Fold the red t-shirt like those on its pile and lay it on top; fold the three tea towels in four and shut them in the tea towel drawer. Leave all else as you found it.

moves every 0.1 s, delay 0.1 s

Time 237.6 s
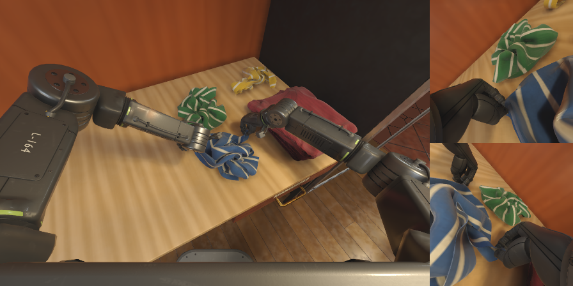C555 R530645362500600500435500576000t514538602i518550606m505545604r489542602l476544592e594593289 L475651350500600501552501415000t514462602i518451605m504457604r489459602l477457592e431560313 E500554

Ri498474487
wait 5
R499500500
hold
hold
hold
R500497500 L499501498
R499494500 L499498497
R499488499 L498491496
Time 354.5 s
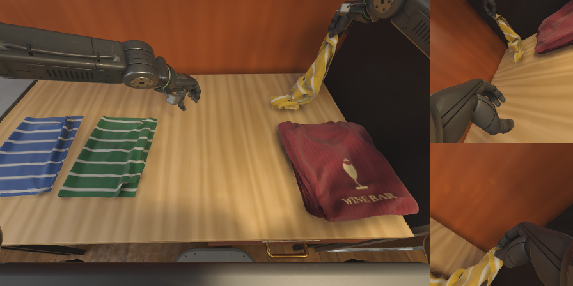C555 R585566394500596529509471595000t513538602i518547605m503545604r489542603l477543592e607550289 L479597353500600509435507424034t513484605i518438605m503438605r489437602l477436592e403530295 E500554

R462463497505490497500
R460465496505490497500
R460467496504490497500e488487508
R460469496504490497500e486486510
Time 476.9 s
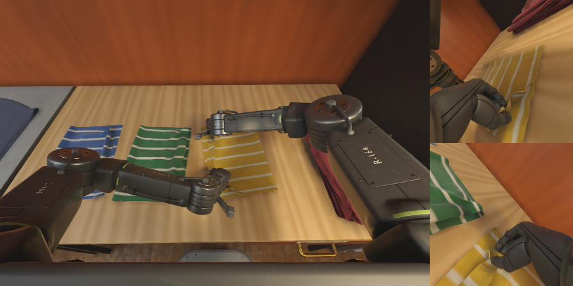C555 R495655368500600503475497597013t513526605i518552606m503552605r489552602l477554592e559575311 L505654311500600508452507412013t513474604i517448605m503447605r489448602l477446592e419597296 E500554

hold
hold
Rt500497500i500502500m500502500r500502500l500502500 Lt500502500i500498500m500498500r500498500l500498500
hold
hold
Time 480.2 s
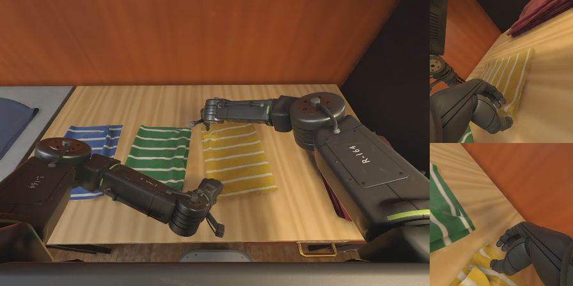C555 R490649377500600503475497597025t512520605i518558606m503558606r489559602l477560592e551573312 L498649300500600508452507412026t512480604i517442605m503442605r489441602l477440592e416590299 E500554

R520476492 L491476503497502500500
R526474491501500500500t500499500i500501500m500501500r500501500l500501500 L491475505497502500500i500499500m500499500r500499500
R530473490501500500500e535478499 L490474506497502500500
R533473488t501499500l500501500e537478497 L489473507497502501500t500501500
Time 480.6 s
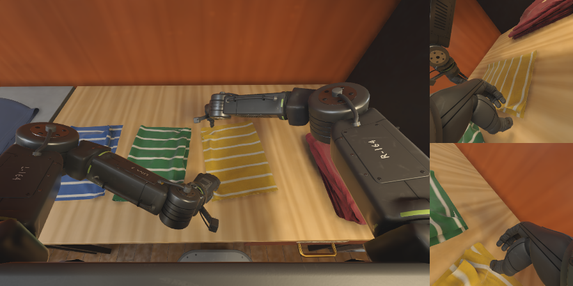C555 R495642375500600504475496597027t512520605i518559606m503559606r489560602l476561592e559568312 L495642301500600505450504413028t512481604i517441605m503441605r489440602l477438592e413582301 E500554

R534472487e537477495 L488472507497502501500
R534472486500500500500e538478492 L488472507497502500500
R534471486t500499500e537478490 L487472508498502500500
R533472484500499500500 L485472510
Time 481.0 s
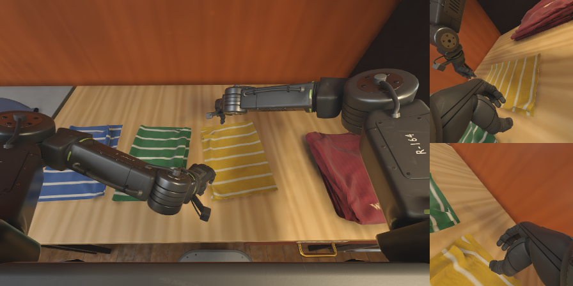C555 R506633372500600505475495597028t513519605i518560606m503560606r489561602l476562592e572560311 L491633303500600501448501414029t512481604i517440605m503440605r489440602l477438592e407573301 E500554

R533471483 L483471512499502500500
R534471482500498500500 L481471514
R535470480 L479470515500502500500
R535470479500498500500e537480478 L477470517
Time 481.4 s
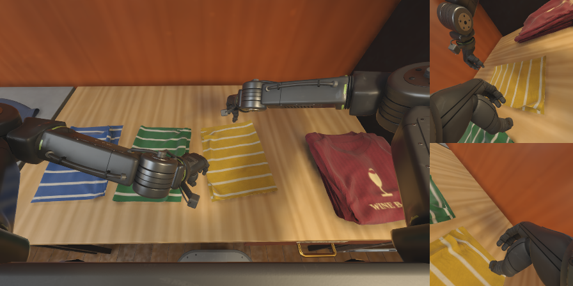C555 R516625367500600506474494596029t513518605i518560606m503560606r489561602l476562592e584554306 L486625307500600500447500415029t512482604i517440605m503440605r489440602l477438592e399565297 E500554

R535471478e535478476 L477470518
R534472478499498500500e533481475 L477471519500501500500
R531474479 L478473518500502500500
R528477481499498499500 L480476517
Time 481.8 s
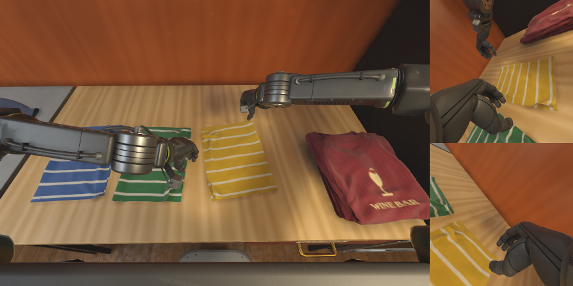C555 R527615361499600506472494596029t513518605i518560606m503560606r489561602l476562592e596547299 L478615313500600500446500416029t512482604i517440605m503440605r489440602l477438592e391557291 E500554

R525480483 L482479515
R521483485 L485482513501501500500
R518486488 L487486510
R514489490 L490489507
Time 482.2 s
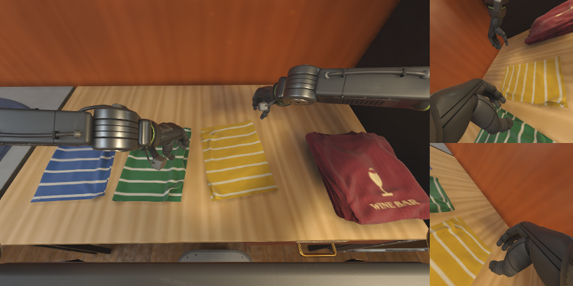C555 R536608355500600506471495595029t513518605i518560606m503560606r489561602l476562592e604544291 L472608318500600500444500417029t512482604i517440605m503440605r489439602l477438592e385552285 E500554

R510492493 L493492505
R506495495500499500500
hold
L499499500
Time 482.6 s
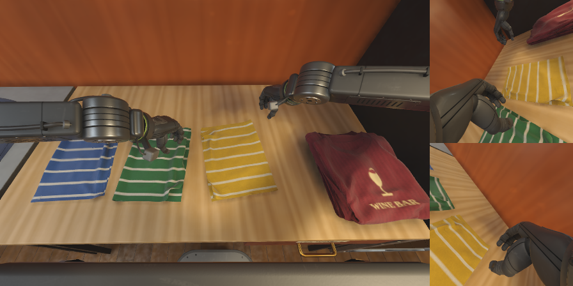C555 R539605353500600505471495595029t513518605i518560606m503560606r489561602l476562592e608544288 L470605320500600500444500417029t512482604i517440605m503440605r489440602l477438592e384551282 E500554

hold
R500499499
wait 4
L501500499
hold
hold
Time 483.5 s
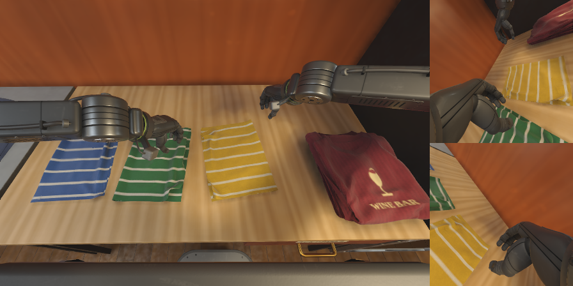C555 R540605353500600505470495595029t513518605i518560606m503560606r489561602l476562592e608544287 L469605321500600500444500417029t512482604i517440605m503440605r489439602l477438592e384551282 E500554

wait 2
R500504499e499503501 L500504499e502500502
R500512499e499510501 L500512499e502508502
R500522499e499519502 L500522499e502516501
R500527499e499525502 L500527499e502524501
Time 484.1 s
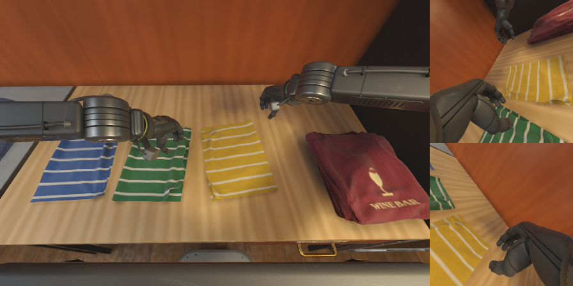C555 R540606353500600505470495595029t513518605i518560606m503560606r489561602l476562592e608544287 L470606321500600500444500417029t512482604i517440605m503440605r489440602l477438592e384551283 E500554

R500527499e499526501 L500527499e501526501
R500527499e499527501 L500527499e501528501
R500525499e499527501 L500525499e501527501
R500524499e499526501 L500524499e501526501
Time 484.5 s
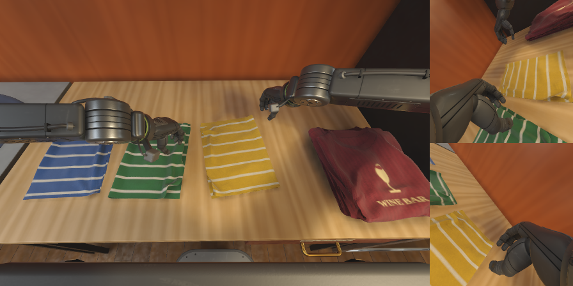C555 R540607353500600505470495595029t513518605i518560606m503560606r489561602l476562592e608544287 L470607321500600500444500417029t512482604i517440605m503440605r489439602l477438592e384551283 E500554

R500521499e499523500 L500521499e501523501
R500514499e499518500 L500514499e500518500
hold
hold
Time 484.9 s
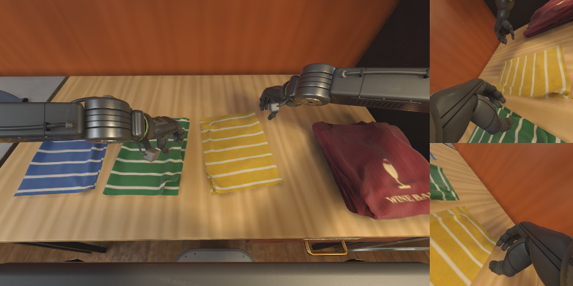C555 R540606353500600505470495595029t513518605i518560606m503560606r489561602l476562592e608543287 L470606321500600500444500417029t512482604i517440605m503440605r489440602l477438592e384550283 E500554

hold
hold
hold
B500500497
B498501490
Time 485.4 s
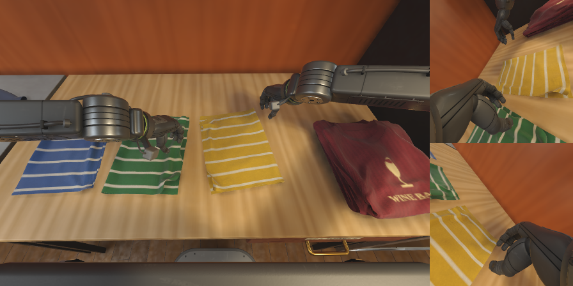C555 R540605353500600505470495595029t513518605i518560606m503560606r489561602l476562592e608543287 L470605321500600500444500417029t512482604i517440605m503440605r489440602l477438592e384550282 E500554

B497502481
B496503472
R500499498 B495504463
B493505456
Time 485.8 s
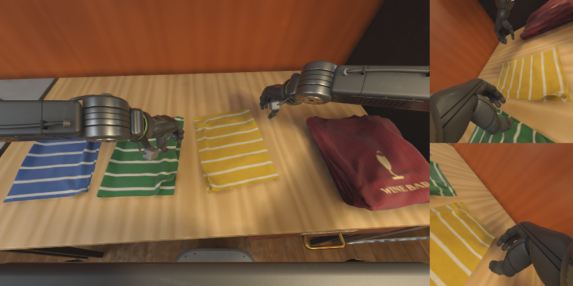C555 R540605353500600505470495595029t513518605i518560606m503560606r489561602l476562592e608543287 L470605321500600500444500417029t512482604i517440605m503440605r489440602l477438592e384550282 E500554

B493506449
B492507442
L500500499 B491508436
B490508431
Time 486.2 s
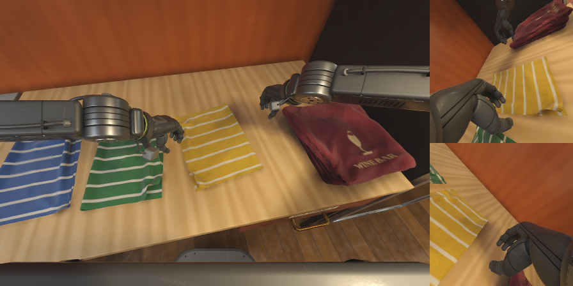C555 R540605353500600505470495595029t513518605i518560606m503560606r489561602l476562592e608543287 L470605321500600500444500417029t512482604i517440605m503440605r489439602l477438592e384550282 E500554

B490508427
B489509423
B489510420
B489510419
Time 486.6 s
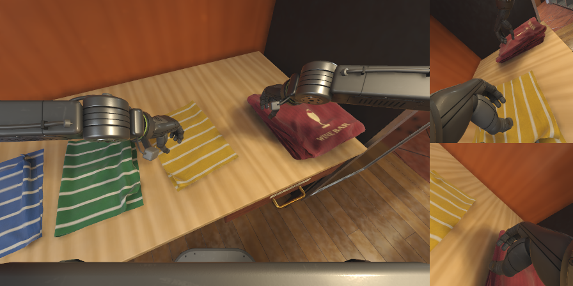C555 R539605353500600505470495595029t513518605i518560606m503560606r489561602l476562592e608543287 L470605321500600500444500417029t512482604i517440605m503440605r489439602l477438592e384550282 E500554

B489509418
B488509418
B489510420
B489510422
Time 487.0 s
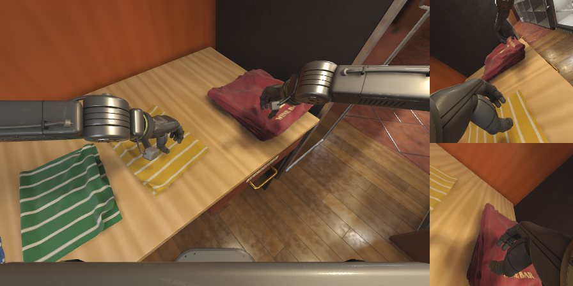C555 R540605353500600505470495595029t513518605i518560606m503560606r489561602l476562592e608543287 L470605321500600500444500417029t512482604i517440605m503440605r489440602l477438592e384550282 E500554

B489509425
B490508429
B491507434
B492507439
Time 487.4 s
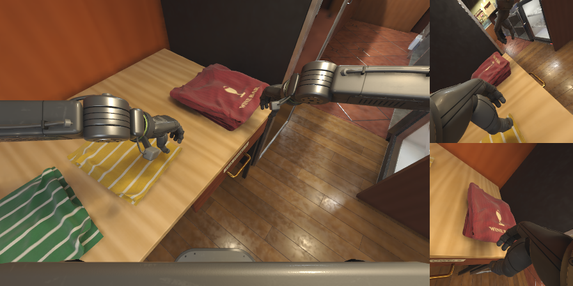C555 R540605353500600505470495595029t513518605i518560606m503560606r489561602l476562592e608543287 L470605321500600500444500417029t512482604i517440605m503440605r489440602l477438592e384550283 E500554

B492506445
B493506452
B494505460
B496504468
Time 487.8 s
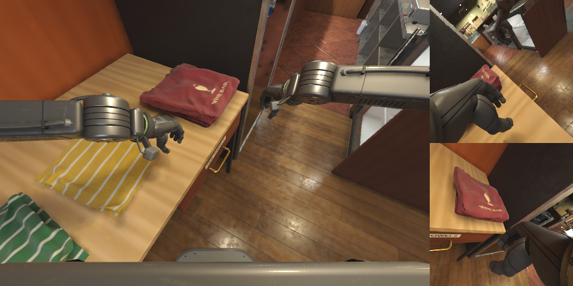C555 R539605353500600505470495595029t513518605i518560606m503560606r489561602l476562592e608543287 L470605321500600500444500417029t512482604i517440605m503440605r489439602l477438592e384550283 E500554

B497502476
B498501485
hold
hold
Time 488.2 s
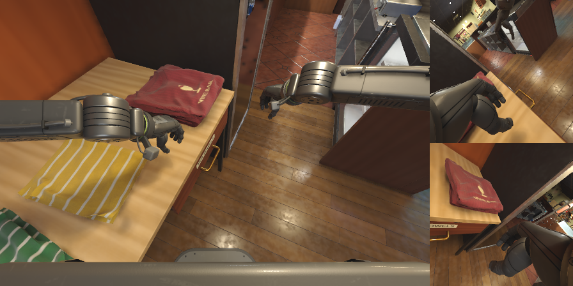C555 R540605353500600505470495595029t513518605i518560606m503560606r489561602l476562592e608543287 L470605321500600500444500417029t512482604i517440605m503440605r489440602l477438592e384550283 E500554

hold
hold
hold
hold
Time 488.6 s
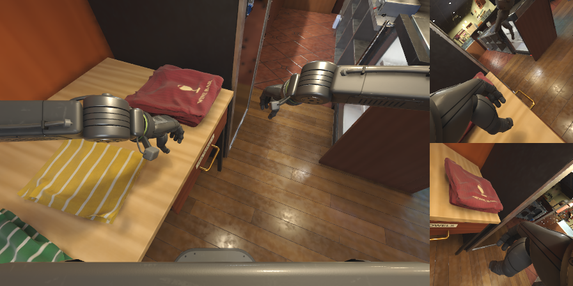C555 R540605353500600505470495595029t513518605i518560606m503560606r489561602l476562592e608543287 L470605321500600500444500417029t512482604i517440605m503440605r489439602l477438592e384550282 E500554

R499500498500499500500
R498501498501498501500
R496504496502496501500
R495506495503494502500
R492509493504491503500
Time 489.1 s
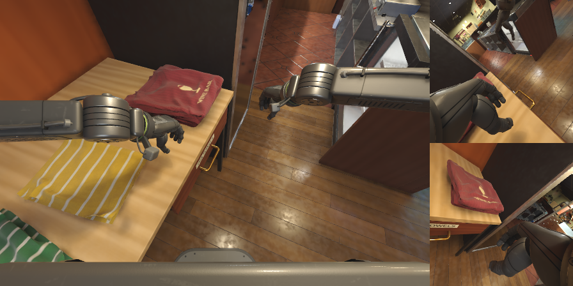C555 R539606352499600506467494594029t513518605i518560606m503560606r489561602l476562592e608544287 L470605321500600500444500417029t512482604i517440605m503440605r489440602l477438592e384550282 E500554

R490513492504488504500t500501500
R486517491505486504500
R484520490506484505500
R482522489507482506500
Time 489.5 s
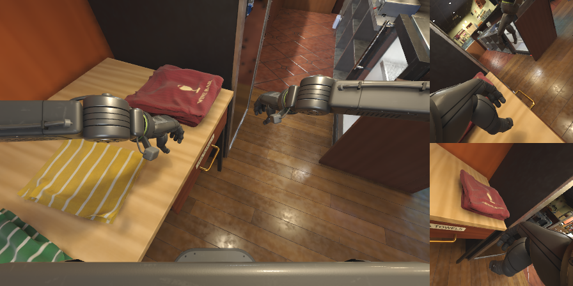C555 R535610350494599511456488589028t513519605i518560606m503560606r489561602l476562592e609547286 L470605321500600500444500417029t512482604i517440605m503440605r489440602l477438592e384550283 E500554

R481524489507481506500r500499500
R480526489508481506500
R479527489508481506500i500499500m500499500l500499500
R479529490507481506500
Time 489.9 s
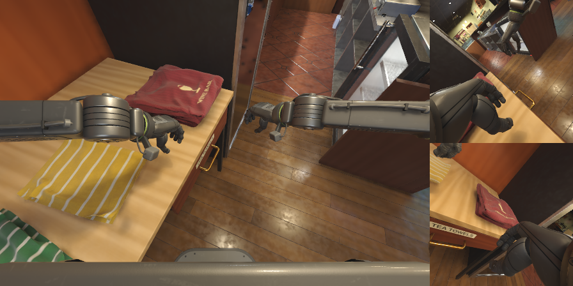C555 R529618348485597517440478577028t513519605i518560606m503560606r489560602l476562592e610553286 L470605321500600500444500417029t512482604i517440605m503440605r489440602l477438592e384550283 E500554

R478529490507481506500
R478530490507481506500
R477531490506483506500
R476532490505485505500
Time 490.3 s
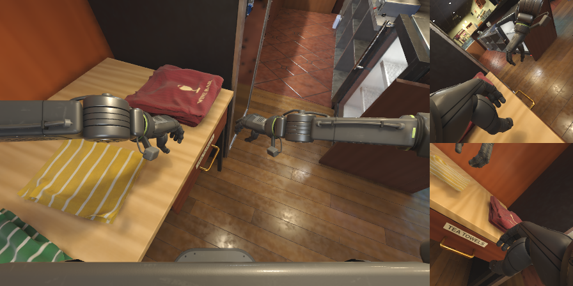C555 R521628345475595520427468560027t513519605i518559606m503559606r489560602l476561592e608561288 L470605321500600500444500417029t512482604i517440605m503440605r489440602l477438592e384550283 E500554

R475533489504487505500
R473534490503488505500
R472535490502489504500
R473537493502489504500
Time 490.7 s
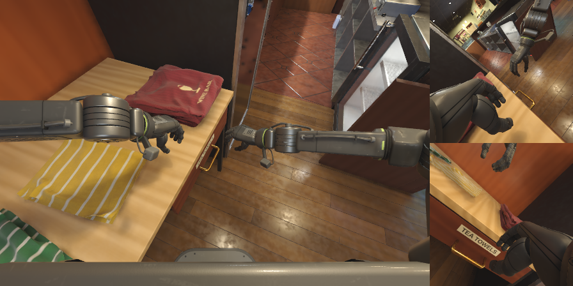C555 R513638342467592519421462548027t513519605i518559606m503559606r489560602l476561592e604571290 L470605321500600500444500417029t512482604i517440605m503440605r489440602l477438592e384550283 E500554

R474538496502489504500
R477538499502491504500
R480535501502493503500
R484532503
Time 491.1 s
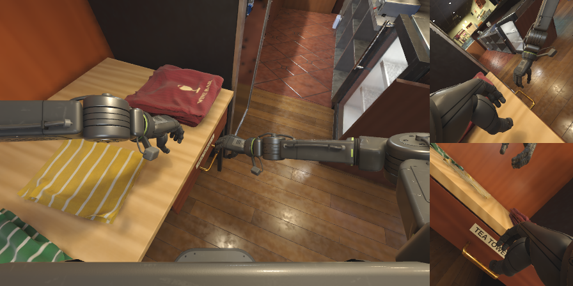C555 R505651341461591517418458538027t513519605i518559606m503559606r489560602l476561592e597581293 L470605321500600500444500417029t512482604i517440605m503440605r489439602l477438592e384550282 E500554

R487527503
R490521502
R494514501
R496508501
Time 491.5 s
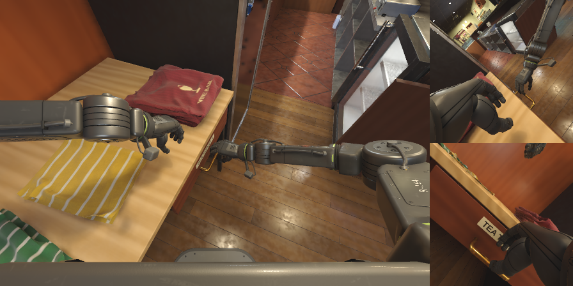C555 R500659342460590517417456535027t513519605i518559606m503559606r489560602l476561592e590589295 L470605321500600500444500417029t512482604i517440605m503440605r489439602l477438592e384550282 E500554

hold
hold
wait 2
R500501500
R499503500t500501500
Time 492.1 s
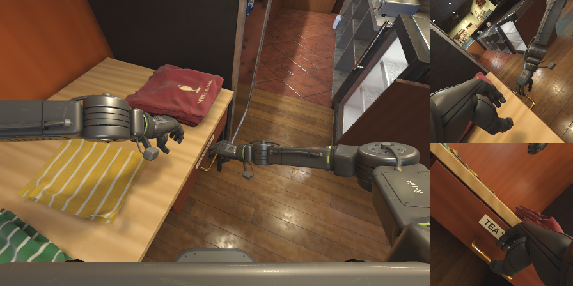C555 R500661343460590517417456535027t513519605i518559606m503559606r489560602l476561592e589590295 L470605321500600500444500417029t512482604i517440605m503440605r489439602l477438592e384550282 E500554

R497507501
R496510501
R495513501
R495514501r500499500
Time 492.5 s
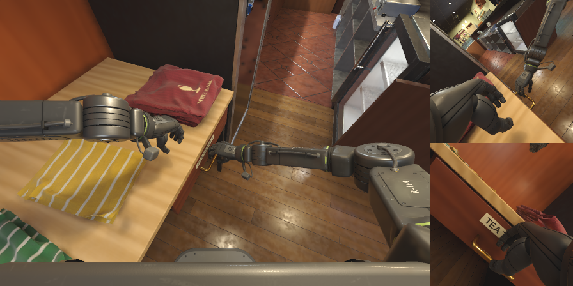C555 R499663343460590517417456535027t513520605i518559606m503559606r489560602l476561592e587592295 L470605321500600500444500417029t512482604i517440605m503440605r489439602l477438592e384550282 E500554

R495515502
R495514502
R495512501
R496508501
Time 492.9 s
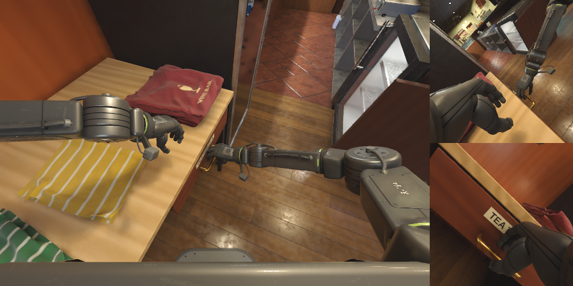C555 R497667344460590517417456535026t513520605i518559606m503559606r489559602l476561592e583595295 L470605321500600500444500417029t512482604i517440605m503440605r489440602l477438592e384550282 E500554

hold
R499502500
hold
Rt500504500i500496500m500496500r500497500l501497500
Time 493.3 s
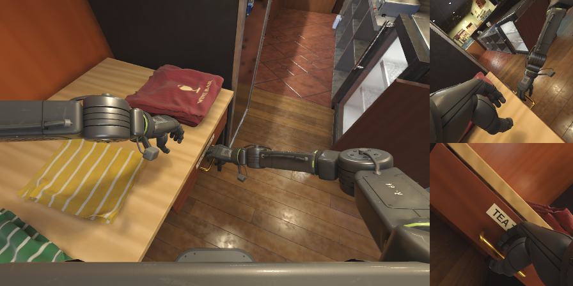C555 R496670344460590517417456535026t513520605i518559606m503559606r489559602l476561592e581596295 L470605321500600500444500417029t512482604i517440605m503440605r489440602l477438592e384550282 E500554

Rt500506500i500494500m500494500r500494500l501495500
Ri500494500m500494500
Rt500505500i500493500m500494500r500494500l500495500
Rt500505500i500493500m500494500r500494500l500495500
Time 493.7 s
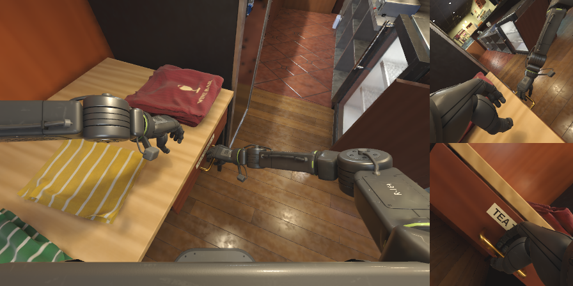C555 R496670344460590517417456535016t513525605i518554606m503554606r489554602l477557592e581597295 L470605321500600500444500417029t512482604i517440605m503440605r489440602l477438592e384550282 E500554

Rt500505500i500493500m500494500r500494500l500494500
Rt499505499i500493499m500494499r500494500l500494500
Rt500500499i499497499r500499499l500494500
R501499499t502518493i499490496m501495497r501496498l500492500
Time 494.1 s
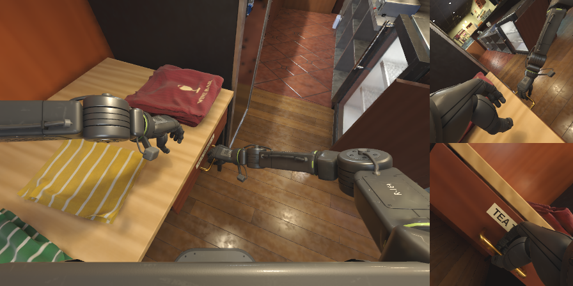C555 R496670344460590517417456535007t513528605i518547606m503548606r489549603l477550592e581597295 L470605321500600500444500417029t512482604i517440605m503440605r489439602l477438592e384550282 E500554

Rt504533483i498482491m501492495r501494498
Rt506542473i498476487m501488493r501494497
Rr501493497l501496498
Rt506540474
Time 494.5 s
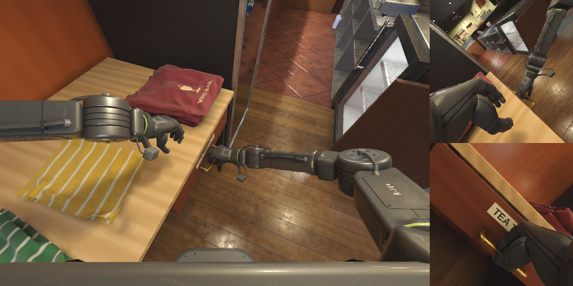C555 R496670344460590517417457535002t513530604i518545605m502546605r490547602l476545593e581597295 L470605321500600500444500417029t512482604i517440605m503440605r489439602l477438592e384550282 E500554

Ri498478488l502495498
Rm502490495
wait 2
Ri498478487m501489494r500494498l501496499
R504497498
R506497497
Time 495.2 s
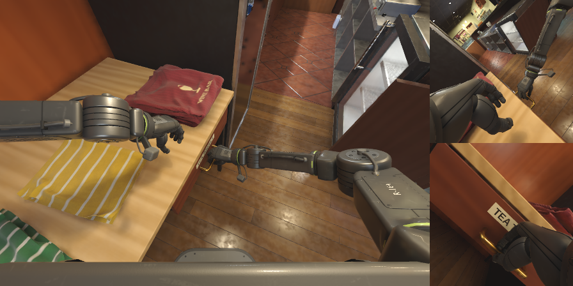C555 R496670344460590517417456534002t513530604i518545605m502545605r489547602l476545593e581597295 L470605321500600500444500417029t512482604i517440605m503440605r489440602l477438592e384550282 E500554

R508497496
R512497495
R516497493
R520497491
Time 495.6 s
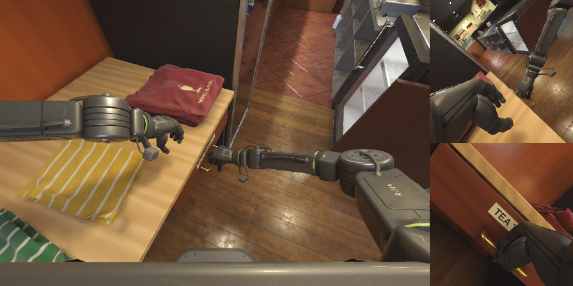C555 R497670343460590517417456534002t512532604i518546605m501547606r489548603l475546593e583597294 L470605320500600500444500417029t512482604i517440605m503440605r489440602l477438592e385550282 E500554

R523497490
R526497489
R528497488
R531497487
